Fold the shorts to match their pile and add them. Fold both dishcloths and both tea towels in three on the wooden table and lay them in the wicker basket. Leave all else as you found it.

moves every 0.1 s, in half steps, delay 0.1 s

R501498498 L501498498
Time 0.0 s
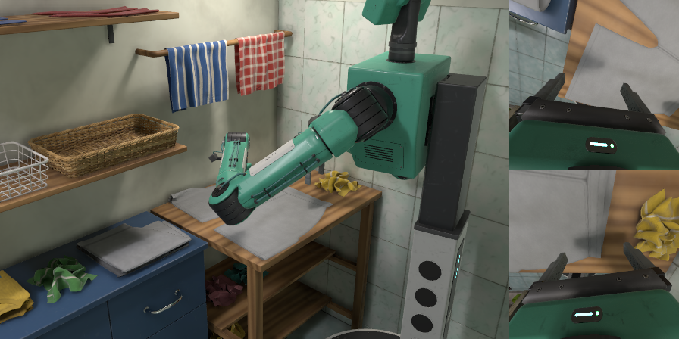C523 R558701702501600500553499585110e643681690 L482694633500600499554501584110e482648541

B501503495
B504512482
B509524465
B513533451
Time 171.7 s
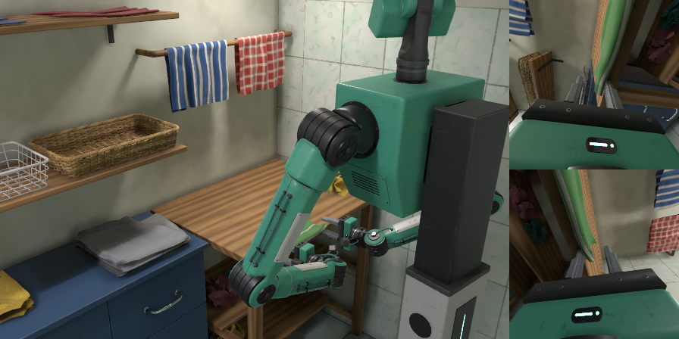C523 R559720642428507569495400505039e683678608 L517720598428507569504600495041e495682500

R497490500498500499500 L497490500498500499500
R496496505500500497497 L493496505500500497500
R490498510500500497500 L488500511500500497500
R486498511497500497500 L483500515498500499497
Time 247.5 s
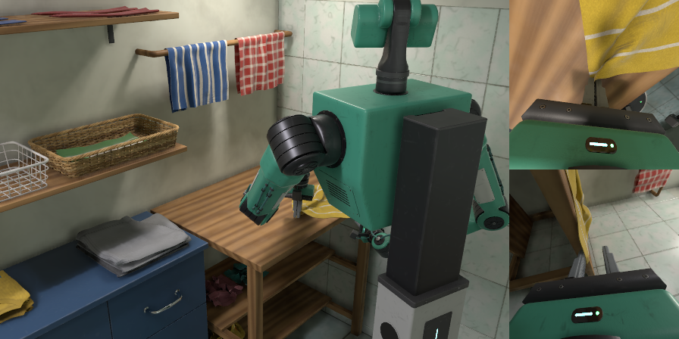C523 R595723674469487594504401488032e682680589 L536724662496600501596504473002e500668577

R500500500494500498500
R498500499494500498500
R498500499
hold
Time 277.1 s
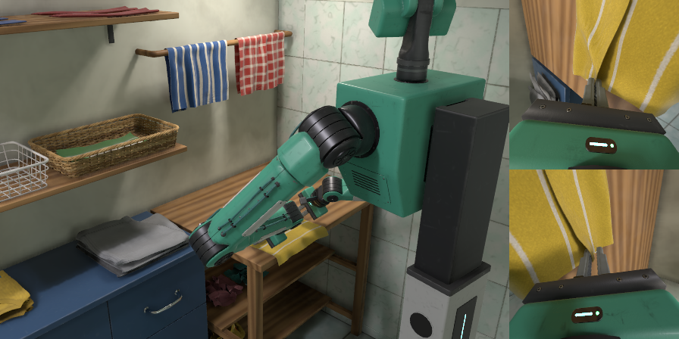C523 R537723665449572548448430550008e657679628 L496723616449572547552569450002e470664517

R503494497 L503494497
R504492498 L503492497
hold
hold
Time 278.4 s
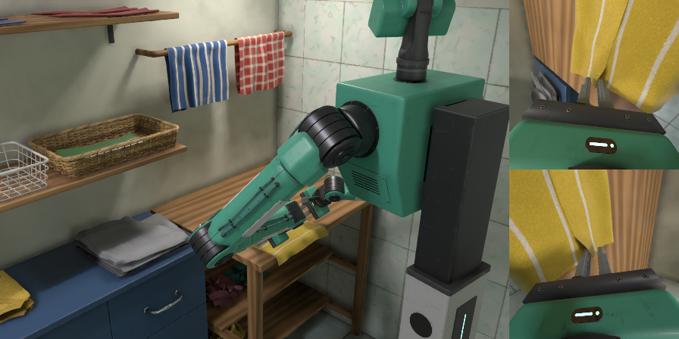C523 R540722662449571548448430549018e660679627 L499722614449571548552570451018e471665515

R518492481502500501500 L514492486
R518490484503500503505 L515492484502500501505
R518490484503500505500 L514488486503500503500
R515488484503500505503 L514486486505500504504
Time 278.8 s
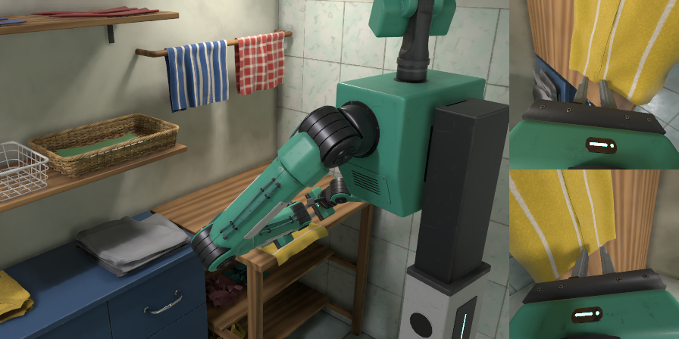C523 R544720659448569550450428548023e665679625 L502720611448570549551572453023e472666514

R515486484505500504500 L514486486503500505500
R517482485505500504504 L513484487503500505503
R517482485505500504500 L513482487505500504500e499500502
R513482487505500504500 L513482487505500504500
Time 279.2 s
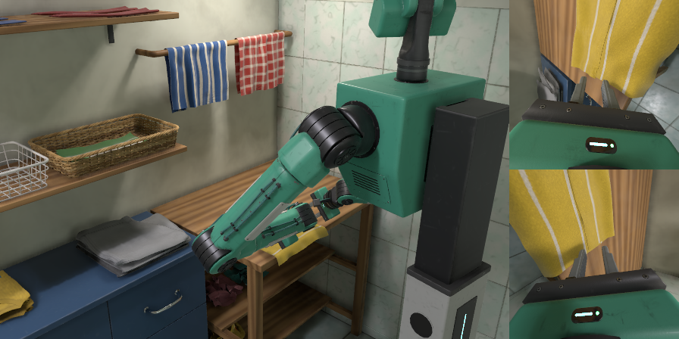C523 R547717655445566552452425545030e670679622 L505717608446566551549575455030e472666513

R508488491
hold
hold
R500498500 L501498498
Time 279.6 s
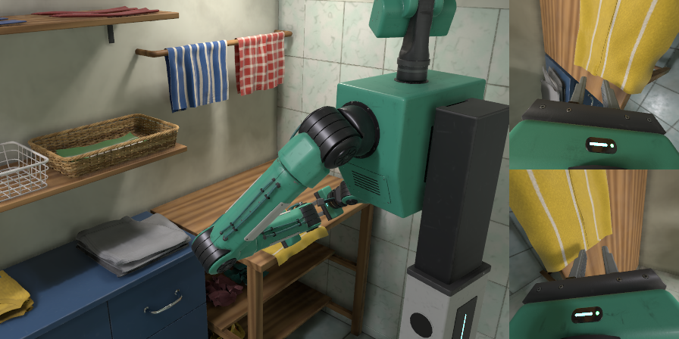C523 R548715654445565553453424544030e671679621 L506715607445565552548576456030e472666513

R505498497500500503505 L505498497502500501505
R524500483508500509500 L521500484508500509500
R541502469515502517505 L537502471516500518505
R549502462519502521500 L543502466518500522500
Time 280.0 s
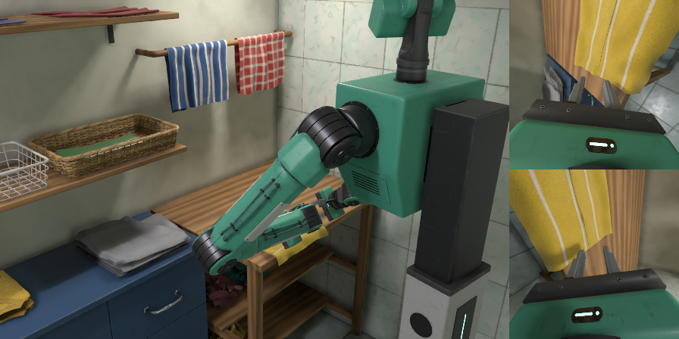C523 R551716652442560555457420541040e678679616 L508716605442560555544580459040e475669511

R546502465519500521505 L541504469518500522505
R537504473519500521500 L534506474519500521500
R532508477519500521505 L530508478519500521505
R528510479521502522500e523500418 L526512480519500521500e527518504
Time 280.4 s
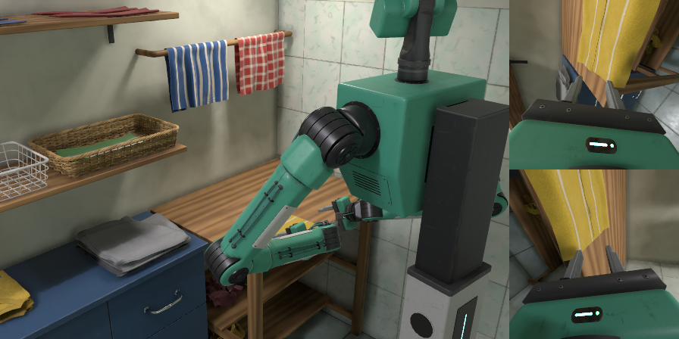C523 R560717645434541563470409529050e688678599 L517717598434541562530591472050e483675509

R525512482522502523505 L524514480521500522505e525516507
R521518484522500520500 L521518484521500522500e532520505
R520522485522500520505 L517520485521500522505e539524493
R514524489521500522500 L514522489520500524500e547526484
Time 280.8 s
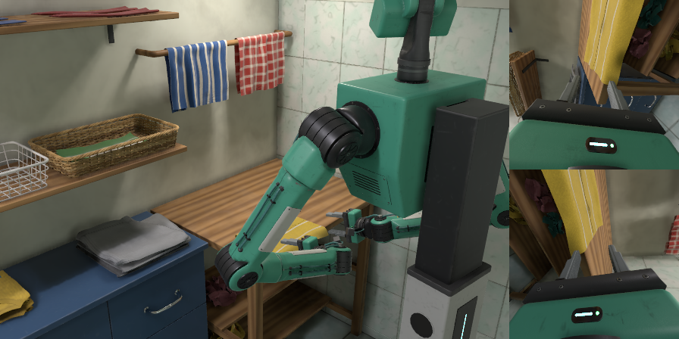C523 R566720641429520568485402514060e690678587 L522720595429519567514598487060e490679509

R508522491520500524500 L510524490520500524500e549526481
R503522497521500522500 L505526497519500521500e548522485
R500526500521500522500 L501528498518500519500e545520492
R496528502519500521500 L497528500518500519500e540516504
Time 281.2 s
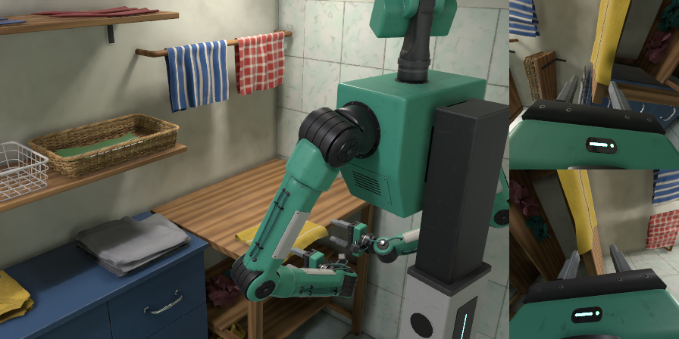C523 R567726640428497569502400498059e684680595 L524726594427497569497600502060e500684506

R494526501516500518500 L496528502516500518500e538516510
R497516500511500512500 L497518500510500510500e526510506
R500504500
hold
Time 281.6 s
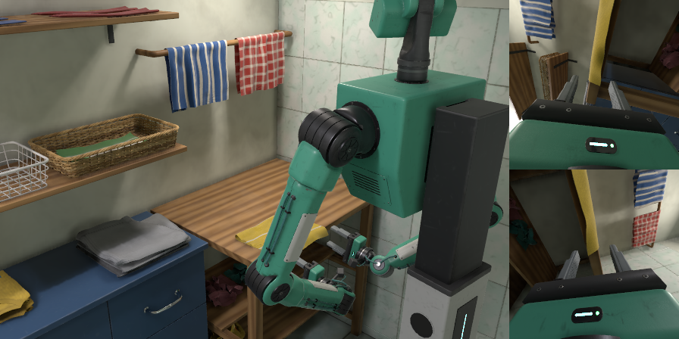C523 R567731640429482568513402488059e677683597 L523731594429482568487598512060e506686508

L500498497500500500500
hold
L500500500
R495498503 L493498505
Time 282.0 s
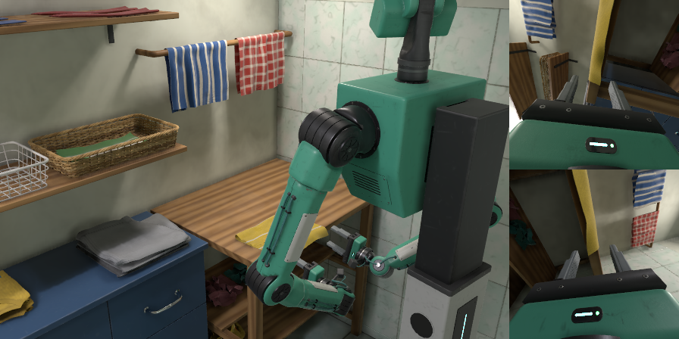C523 R566731640429482568513402488059e678683597 L523731594429482568487598512060e506686508

R484496513 L483496515
R479494519 L478494518
R483492515498500499500 L482494516
R491490508 L490492510
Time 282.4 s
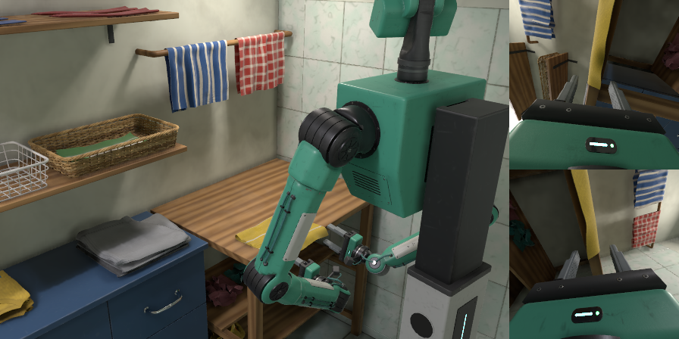C523 R563730644429483568513401488059e675684599 L519730598429482568487598512060e504685509

R497488503 L496488502
R500488500 L500486497
R501486498 L501486498
R501486498 L501486498
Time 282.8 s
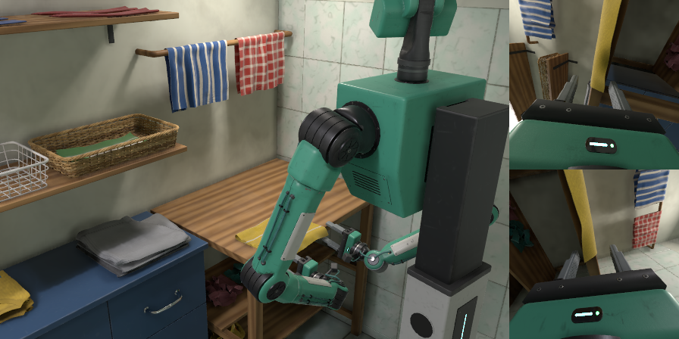C523 R562728644429483568513401489059e676683599 L518728598429483568487598512060e502685509

R503488497 L503488497
R504488495 L504490495
R504490495 L505490494
R505488494 L505488494500500500497
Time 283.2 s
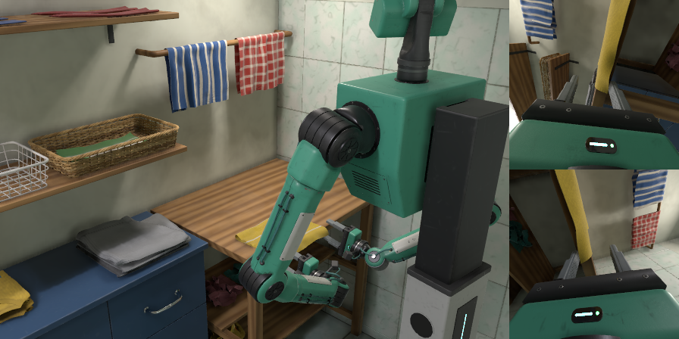C523 R563725644429483568513401489059e678683598 L519725598429483568487598512060e501685508

R506484492 L506486492
R508484493500500500492 L506484492501500498495
R507488495 L507486495
R504492495500500500492 L505492497500500500494
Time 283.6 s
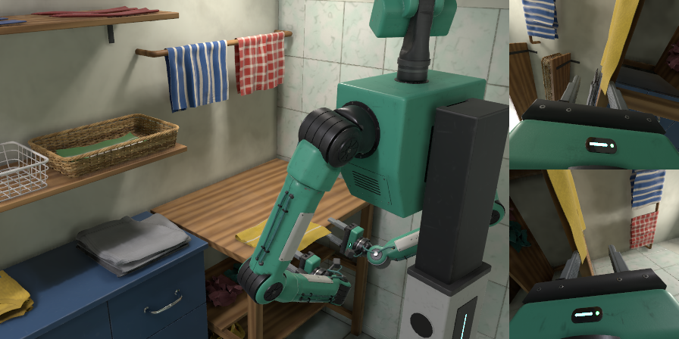C523 R564723643429483568512401489051e680682598 L520723596428483568488599512052e501684506

R501494496498500499500 L503494497498500499500
R500496497498500496494 L498496499497500497494
R500496500498500496500 L498498499497500497500
R500498500497500497490 L500498500497500497490
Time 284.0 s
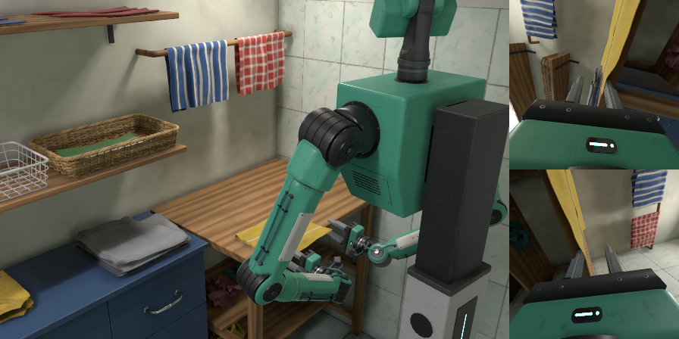C523 R564722643428486568510401490040e682681597 L520722596428485568489599510040e500684505

R499502502495500496500 L499500502497500495500
R496504502495500496490 L496504502497500495490
R496504502497500495500 L496508502495500496500
R497506500498500496490 L497508500497500497490
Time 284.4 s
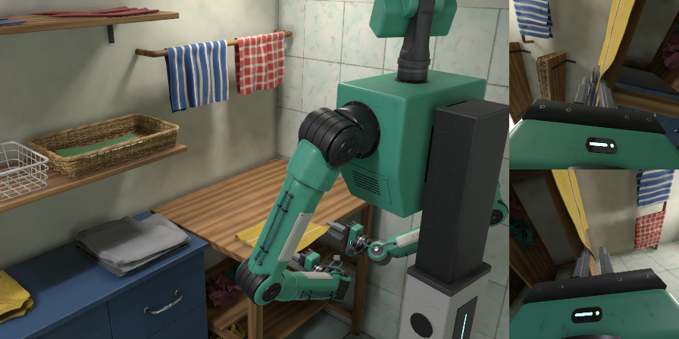C523 R563723643428490569507400493020e682681597 L520723597428490568493600507020e499684505

R498508499498500499500 L497508500
R498510499498500499490 L500508500500500500490
R499508502e495502496 L500506500
R500504500e495502496 L500504500
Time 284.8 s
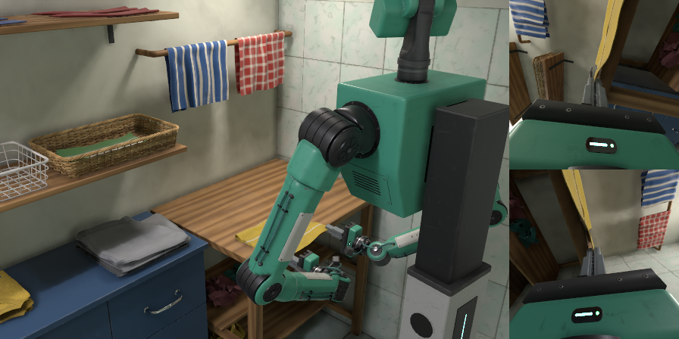C523 R563725644428492569506400495002e681682596 L519725597428491569493600506002e500684505

Re498500499
hold
hold
R510498490498498499500 L512498489498500496500e497500497
R521496481495498496500 L520496478495500493500
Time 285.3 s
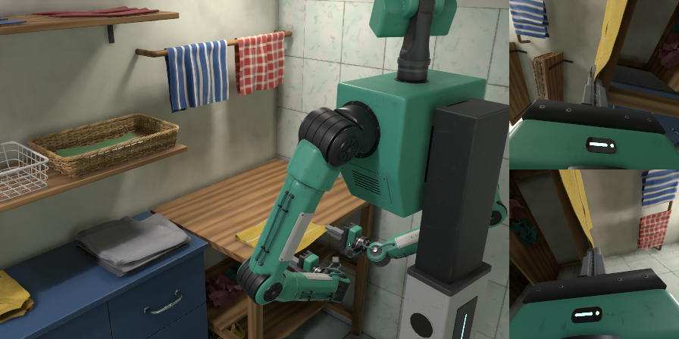C523 R563725643428492569506400495002e682681596 L519725597428491569494600506002e500684505

R526496477497500495500 L523496475495500493500
R526496477497500495500 L524496476494500495500
R523496478495500493500 L524496476494500495500
R523496478495500493500 L524496476495500493500
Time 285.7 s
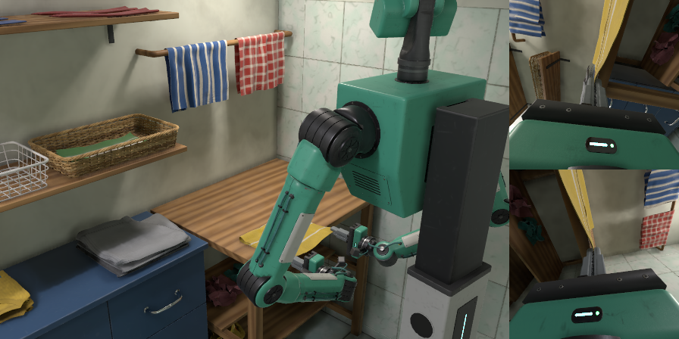C523 R569725639427498568502400498002e688679593 L524725592427498569498600501002e501684501

R523496478495500496500 L524498476495500493500
R524496476495500496500 L524498476495500493500
R526496475495500493500 L524496476495500493500
R529496474495500493500 L527496473494500495500e506500489
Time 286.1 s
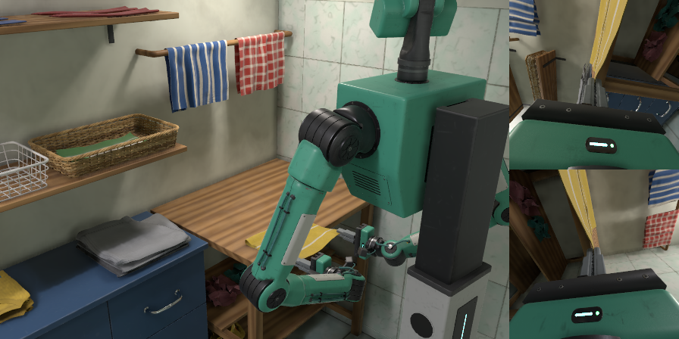C523 R574724634427503568498400502002e694675590 L530724587427504569504600497002e503684498

R530498473495500493500 L530498470494500495500
R530498473493500492500 L530496473495500493500
R529496474492500494500e527482476 L529496474493500492500
R524496476494500495500 L524496476493500492500e517502475
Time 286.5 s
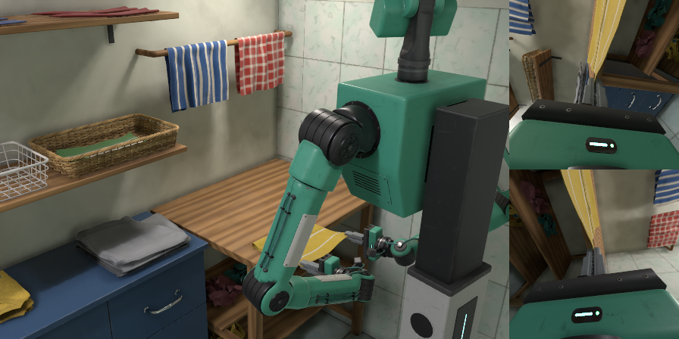C523 R580724628427511568492401507002e700671586 L536724581428511568508599493002e505685494

R518496481495500493500 L519496479495500493500e520502469
R512492489493500492500 L512494489493500492500e514500473
R501484498487502487500 L501484498489500488500
R492474507484502482500 L491474505484500482500
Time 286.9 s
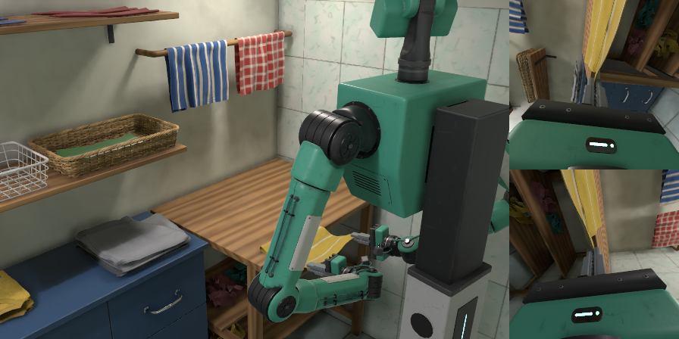C523 R584723625428519567486402513002e704668581 L540722578429519567514598487002e507684489

R486466511482500481500 L483466512482500481500
R483460515482500481500 L482462516482500481500
R481464518482500481500 L482468516482500481500
R481474518482500481500 L481474518482500481500
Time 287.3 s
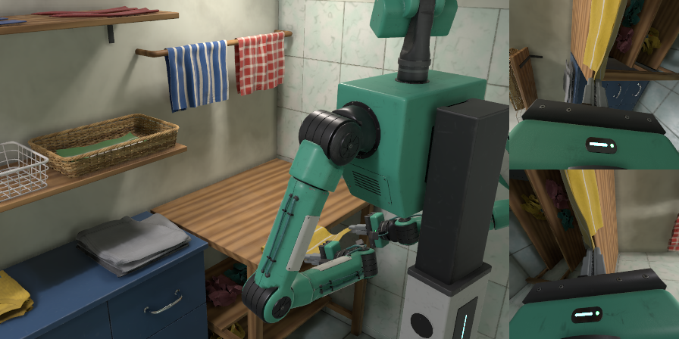C523 R580715628433538564473407526002e704668579 L536715581433539563529592474002e502682487

R479480516481498479500 L479476519482500481500
R477480515481498479500 L478478518482500481500
R477482515481500479500 L478482518482500481500
R477486515481500479500 L478486518481500479500e478494521
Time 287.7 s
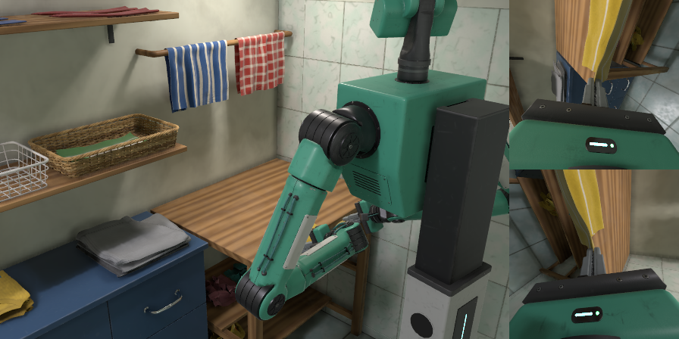C523 R575710632440556557460417538002e699671595 L531710585440557557541582461002e499681489

R478490518479500478500 L478488518481500479500
R478492518478500477500 L478490518479500478500
R476492517479498478500 L478492518480500476500
R476492517479498478500 L478492518480500476500
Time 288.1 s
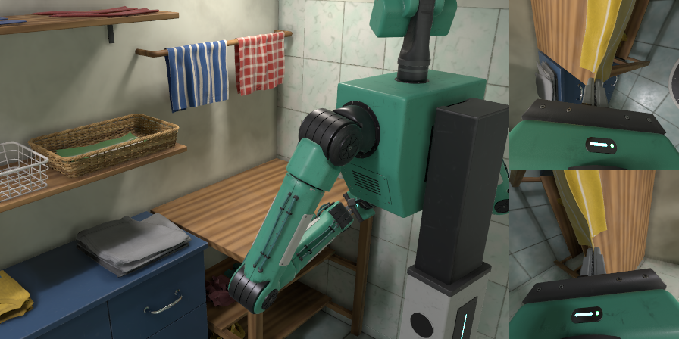C523 R570708637451573547447432550002e688675608 L526708590451574546554568450002e495680494

R479494516479500478500 L477494515479500478500
R479496516479500478500 L479496516479500478500
R479500516478500477500 L478502518479500475500
R477504515476500476500 L478506518479500475500e471488539
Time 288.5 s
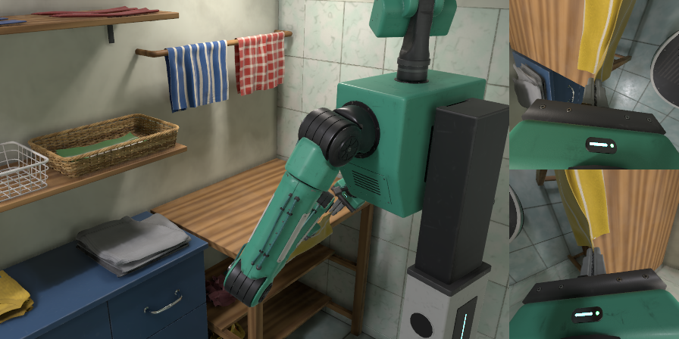C523 R565708641464587534437450559002e674679618 L521708594465587534564549440002e492680500

R477510515477500474500 L479510516478500477500e470486537
R479516516479500475500 L477516515476500476500
R480518515479500475500 L480518515477500474500
R480518515478500477500 L482518516479500475500
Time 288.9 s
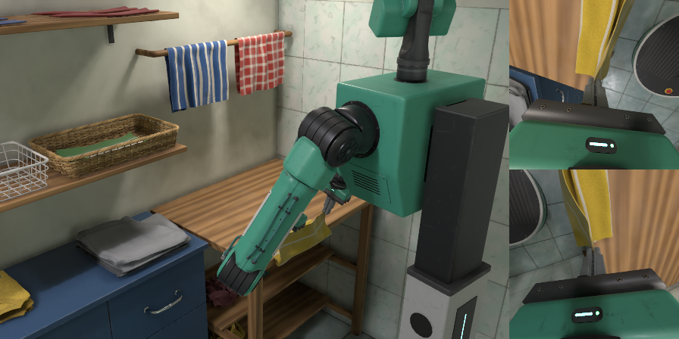C523 R561711645481597518430474566002e658681625 L516711598482597517571525434002e487677508

R482516516478500477500 L482516516479500475500
R482516516479500478500 L480516515479500478500
R480516515480500476500 L482518513479500478500
R482516513480500476500 L483518515479500478500
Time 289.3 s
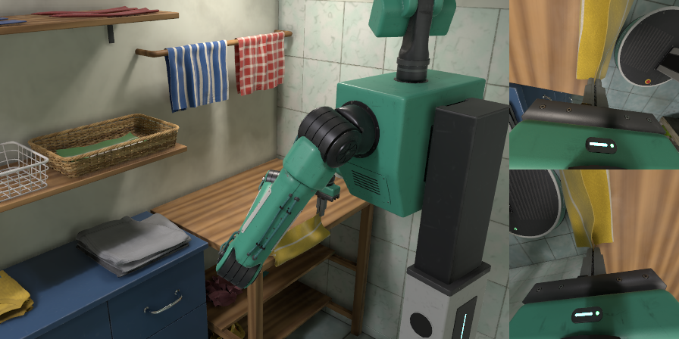C523 R556715648499600501427498568002e643680630 L512715602499600500573501432002e487677515

R482518513479500478500 L482518513481500479500
R484518513482500481500 L484516513484500479500e488490537
R491510508489500488500e465488518 L492508507490500487500e486490524
L497500500
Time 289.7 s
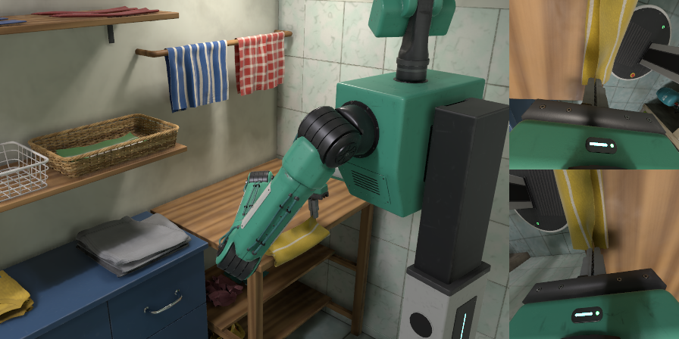C523 R552719651514598486428520567002e632678634 L508719605515598486572480433002e485675522

hold
hold
hold
L500500500
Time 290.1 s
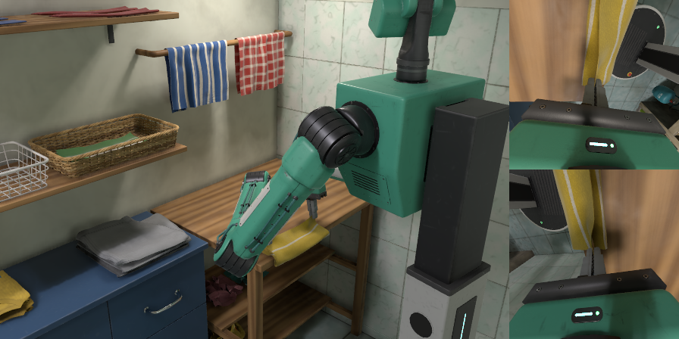C523 R552719652515598486429520567002e632678634 L508719605516598486571479433002e485675522

L500500500
L500500500
hold
hold
R501506498505500504500 L501506498502502504500
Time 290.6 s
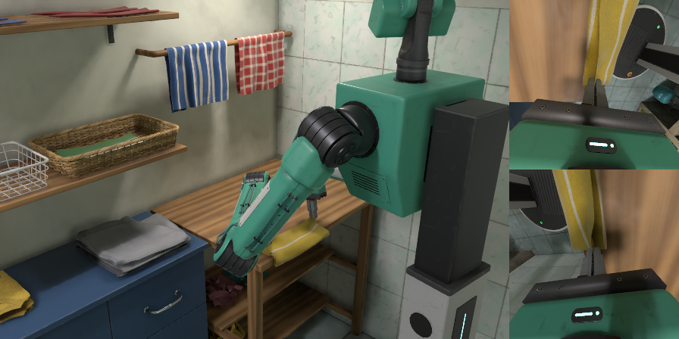C523 R552719652515598486429520567002e632678634 L508719605516598486571479433002e485675522

R501514498508500506500 L500514500507502508500
R501518498508502509500 L502516501510500510500
R500516500508502509500 L502514501510500510500
R500510500506500505500 L501510498
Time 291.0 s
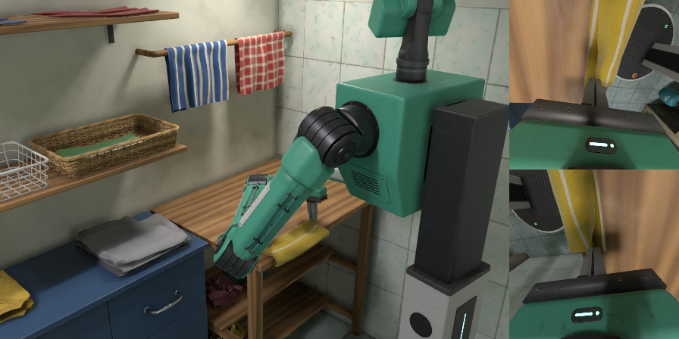C523 R552722652509599491428513568002e636679632 L508723606510599491572487432002e485676520

hold
hold
hold
hold
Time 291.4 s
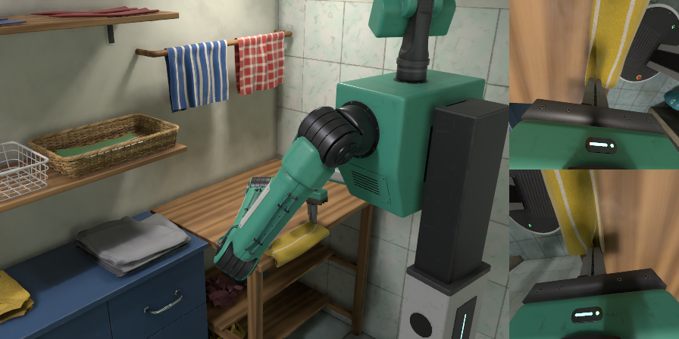C523 R552723652508599493428511568002e636679632 L507724606508599492572489431002e485676519

hold
hold
L504496498
hold
hold
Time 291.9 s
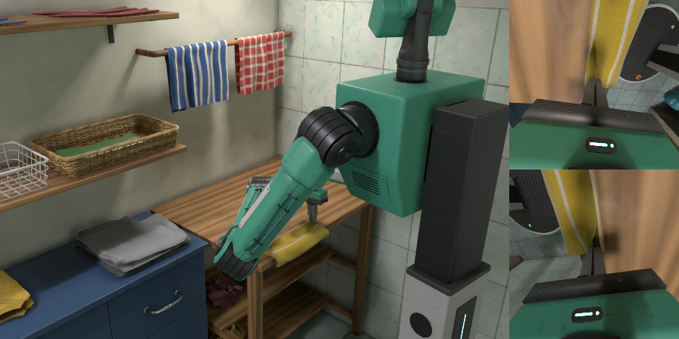C523 R552723652508599493428511568002e636679632 L508723605508599492572489431002e485676519

L501500498
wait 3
L501500498
hold
L501502498
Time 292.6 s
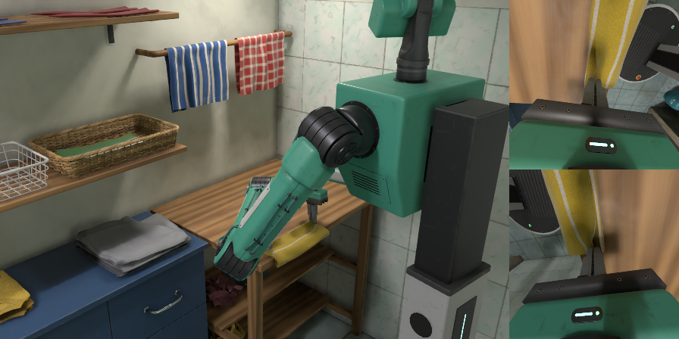C523 R552723652508599493428511568002e636679632 L508724605508599492572489431002e485676519

hold
L500500500
R500500500 L499500502
R497500503 L495500503
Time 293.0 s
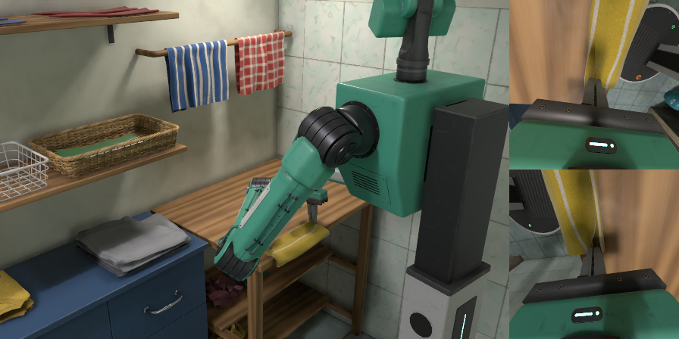C523 R552723652508599493428511568002e636679632 L508724605508599492572489431002e485676519

R496500505 L493500505
R493500505 L494500508
R493500505 L494502508
R496500505 L493502505
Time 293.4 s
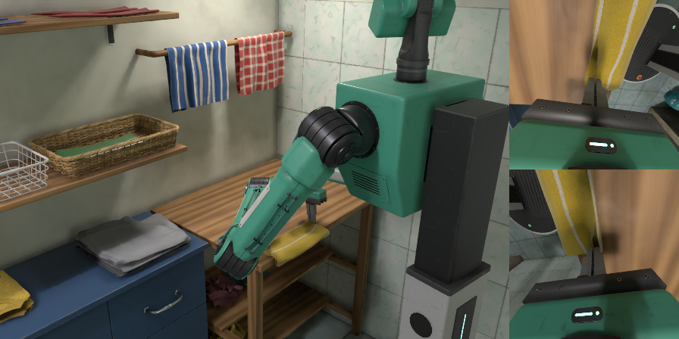C523 R550723653508599493428511568002e635679633 L506725607508599492572489431002e485675521

R499500502
hold
hold
R500496500498500499500 L500492500498500499500
R499492502495500496510 L500486500497500497510
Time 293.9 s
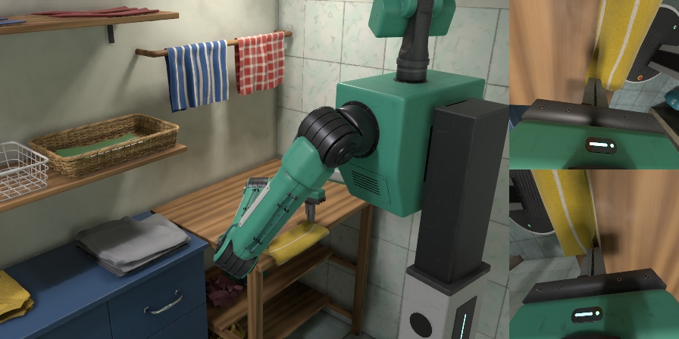C523 R550723653508599493428511568002e634678633 L505725607508599492572488431002e485675521

R499492502495500496508 L502488501495500496508
R499494502497500497506 L502492501495500496513
R500494500497500497500 L500494500497500497500
R499494502497500497511 L498496499497500497503
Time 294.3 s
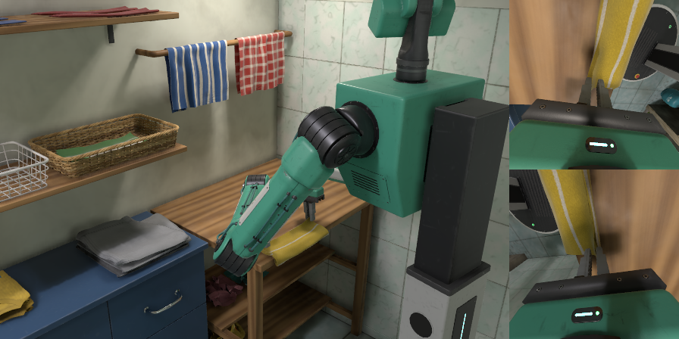C523 R550722654511599489428515568018e632678634 L505723608511599489572485432018e485675523

R493494505 L493494505
R487492510500500500503 L486490511500500500504
R485490516 L483488515
R485488516 L485486516
